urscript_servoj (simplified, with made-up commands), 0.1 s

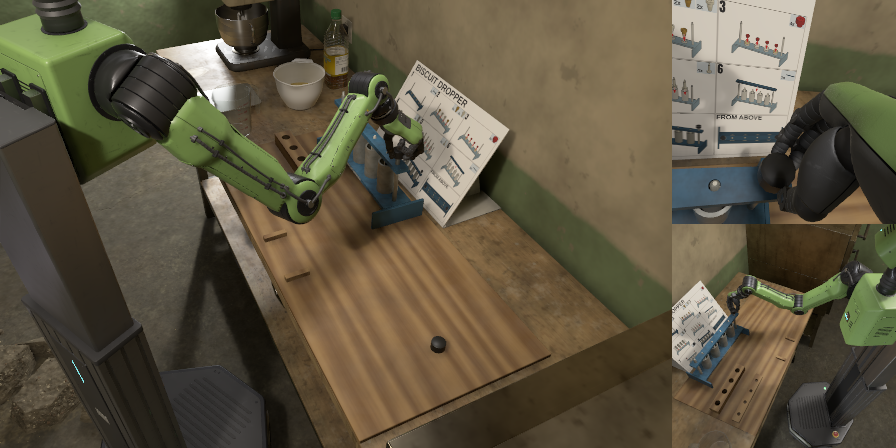R joints 29 19 94 -97 56, 598 -319 221, 13 22 -97, 55 -83 -12, 19, tips 4 31 122, 24 67 125, 6 64 124, -10 43 56. Torso joints 887. Base. Camera -377 -855 969, 60 45 -66, 60 -80 0
servoj([0.5136, 0.3277, 1.6484, -1.6865, 0.9804])
rq_move(204)
set_thumb([0.004, 0.031, 0.122])
set_index([0.024, 0.067, 0.125])
set_middle([0.006, 0.064, 0.124])
set_ring([-0.010, 0.043, 0.056])
set_torso([0.887])
set_base([0.000, 0.000, 0.0000])

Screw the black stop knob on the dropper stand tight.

servoj([0.5182, 0.3232, 1.6451, -1.6840, 0.9786])
rq_move(191)
set_thumb([0.006, 0.028, 0.122])
set_index([0.024, 0.070, 0.125])
set_middle([0.007, 0.067, 0.124])
set_base([0.000, 0.000, 0.0011])
